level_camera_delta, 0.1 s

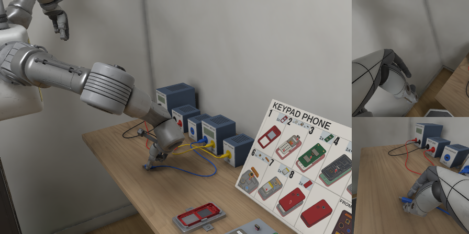R -144 650 1162, -49 86 12, 24 0 97, 8, tips 16 33 134, 17 68 136, 6 47 80, -11 44 71. L -456 239 1480, 8 100 -3, 12 -4 -99, 10, tips 17 -32 122, 18 -69 123, 7 -47 80, -11 -43 71. Base. Camera 670, -3 38 92, 100 8 0

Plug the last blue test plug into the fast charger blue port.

R500505500500500500499t500499500i500500500m500500499r500500499 L500500500500500500499t500501500i500500500m500500500r500500500 B500500500
